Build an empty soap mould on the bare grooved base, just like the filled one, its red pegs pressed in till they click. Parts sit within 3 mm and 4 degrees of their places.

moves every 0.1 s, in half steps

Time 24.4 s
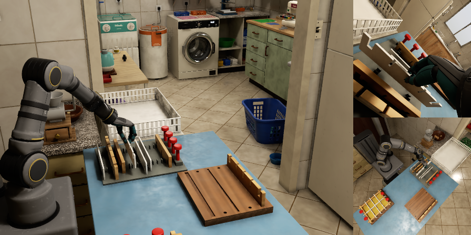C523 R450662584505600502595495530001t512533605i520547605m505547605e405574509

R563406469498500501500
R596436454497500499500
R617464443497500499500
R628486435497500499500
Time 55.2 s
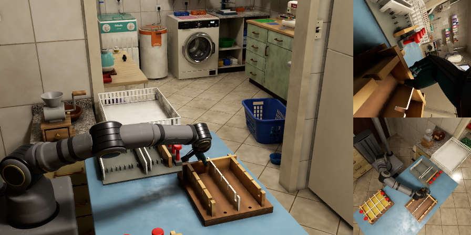C523 R523671552536592517471494596010t512527605i520550606m505551606e454611477

Rt500498500i500503500
Rt500497500i500503500m500503500
Rt500495500i500506500m500505500
Rt501496500i500504500m500504500
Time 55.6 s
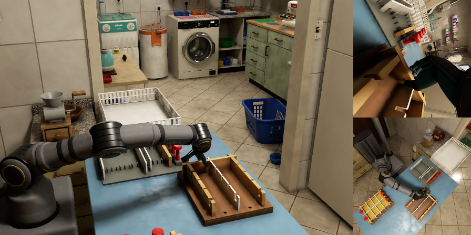C523 R523671552536592517471494596018t512524605i520555606m505555605e454611477

hold
hold
R500480500
R498450501
R488430515500508500500
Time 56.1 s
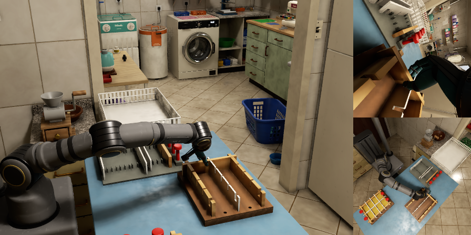C523 R523669552536592517471494596021t513522605i520556606m505556605e453610477

R469436536498522501500
R450458556499534503500
R436480563499542503500
R430492561501544502500
